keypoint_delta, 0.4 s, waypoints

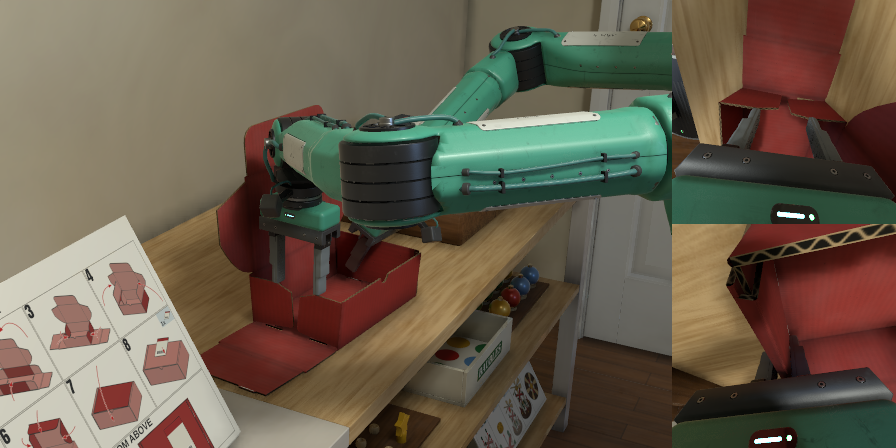R 48 629 1515, -39 88 26, -55 0 -83, 15. L -43 575 1310, 0 100 0, -83 0 56, 63. Base. Camera 664, 1 35 94, 100 -2 0

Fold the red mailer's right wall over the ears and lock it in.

R500499499496499497501499505 L500514498499501502506499497 B500500500
